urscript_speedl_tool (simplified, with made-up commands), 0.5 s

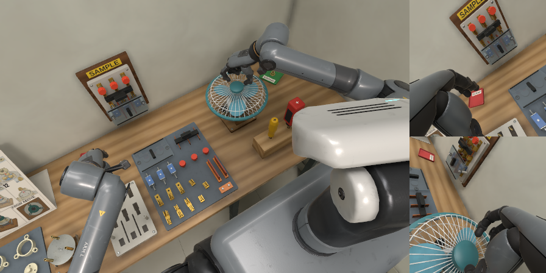R 57 705 632, 0 100 0, -91 0 42, 30, tips 17 15 118, 27 78 117, 6 44 74, -13 40 66. L -347 682 284, 0 100 1, 54 1 -84, 96, tips 17 13 122, 29 -106 123, 6 -107 125, -13 -40 67. Base. Camera 928, -8 87 50, 100 9 0

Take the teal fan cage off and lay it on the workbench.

right: speedl(in_tool([-0.005, 0.005, 0.021, 0.00, 0.00, 0.00]), a=5)
right: rq_move(199)
right: set_thumb([-0.001, -0.002, -0.020])
right: set_index([0.002, 0.007, -0.014])
right: set_middle([0.000, 0.000, 0.002])
right: set_ring([0.000, -0.001, 0.003])
left: speedl(in_tool([0.000, 0.000, 0.000, 0.00, 0.00, 0.00]), a=5)
left: rq_move(0)
left: set_thumb([0.000, 0.000, 0.000])
left: set_index([0.000, 0.000, 0.000])
left: set_middle([0.000, 0.000, 0.000])
left: set_ring([0.000, 0.000, 0.000])
set_base([0.000, 0.000, 0.000])
